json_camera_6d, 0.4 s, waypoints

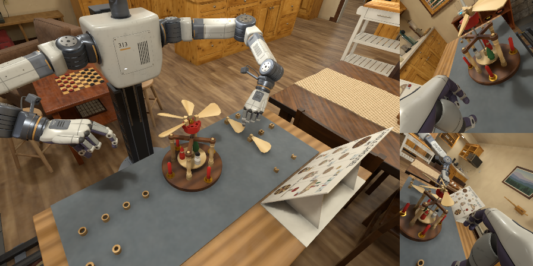R -276 42 619, 39 63 67, 91 -39 -15, 70, tips 15 4 124, 24 89 125, 7 89 126, -10 40 66, -21 39 60. L 193 -50 934, -12 74 66, 49 -53 69, 13, tips 15 -27 125, 15 -67 126, 7 -43 74, -10 -40 66, -21 -39 59. Base. Camera 746, 2 -74 -68
{"right": {"position": [-0.276, 0.042, 0.619], "rotation": [-0.171, -0.666, 0.726, 0.907, -0.395, -0.148], "gripper": 0.070, "thumb": [0.015, 0.004, 0.124], "index": [0.024, 0.089, 0.125], "middle": [0.007, 0.089, 0.126], "ring": [-0.010, 0.040, 0.066], "little": [-0.021, 0.039, 0.060]}, "left": {"position": [0.193, -0.050, 0.934], "rotation": [-0.861, -0.407, 0.305, 0.495, -0.534, 0.686], "gripper": 0.013, "thumb": [0.015, -0.027, 0.125], "index": [0.015, -0.067, 0.126], "middle": [0.007, -0.043, 0.074], "ring": [-0.010, -0.040, 0.066], "little": [-0.021, -0.039, 0.059]}, "base": [0.000, 0.000, 0.000]}

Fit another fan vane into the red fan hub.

{"right": {"position": [-0.276, 0.042, 0.618], "rotation": [-0.171, -0.666, 0.726, 0.907, -0.395, -0.148], "gripper": 0.070, "thumb": [0.015, 0.004, 0.124], "index": [0.024, 0.090, 0.125], "middle": [0.007, 0.089, 0.126], "ring": [-0.010, 0.040, 0.066], "little": [-0.021, 0.039, 0.060]}, "left": {"position": [0.243, -0.015, 1.002], "rotation": [-0.643, -0.567, 0.515, 0.761, -0.399, 0.511], "gripper": 0.013, "thumb": [0.015, -0.027, 0.125], "index": [0.015, -0.066, 0.126], "middle": [0.007, -0.043, 0.074], "ring": [-0.010, -0.040, 0.065], "little": [-0.021, -0.039, 0.059]}, "base": [0.000, 0.000, 0.000]}
